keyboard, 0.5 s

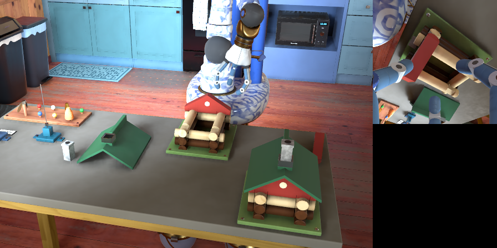R 148 519 1350, -25 97 3, -15 0 -99, 67, tips 0 -42 147, 35 20 146, -36 21 146. Base. Camera 710, 0 44 90, 100 0 0

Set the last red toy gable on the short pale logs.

> d111 f16 s46 k6 q9 l2
